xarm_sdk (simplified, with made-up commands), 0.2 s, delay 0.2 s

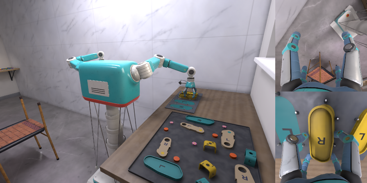R 445 -515 40, 0 -1 -100, 72 -70 1, 79, tips 0 -46 123, 47 0 123, 0 46 123, -48 0 123. L 341 376 187, 0 0 -100, 0 -100 0, 126, tips 0 73 123, 73 0 123, 0 -73 123, -73 0 123. Base. Camera -805 -718 509, 81 48 -33, 49 -87 -5
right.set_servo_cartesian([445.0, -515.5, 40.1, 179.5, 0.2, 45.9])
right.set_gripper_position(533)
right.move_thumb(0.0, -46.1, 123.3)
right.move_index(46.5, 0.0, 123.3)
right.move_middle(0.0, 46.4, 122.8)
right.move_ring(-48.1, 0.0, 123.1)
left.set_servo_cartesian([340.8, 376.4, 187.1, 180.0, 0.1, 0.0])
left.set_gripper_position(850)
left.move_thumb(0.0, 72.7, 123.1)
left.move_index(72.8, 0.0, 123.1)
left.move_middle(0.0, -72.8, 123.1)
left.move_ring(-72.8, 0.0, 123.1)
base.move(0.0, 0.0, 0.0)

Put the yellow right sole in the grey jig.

right.set_servo_cartesian([450.1, -511.8, 38.4, 179.5, 0.2, 45.9])
right.set_gripper_position(434)
right.move_thumb(0.0, -37.5, 122.5)
right.move_index(32.6, -2.0, 122.2)
right.move_middle(-4.0, 29.5, 121.1)
right.move_ring(-29.0, -2.0, 121.1)
left.set_servo_cartesian([340.6, 376.4, 187.1, 180.0, 0.0, 0.0])
base.move(0.1, 0.0, 0.0)
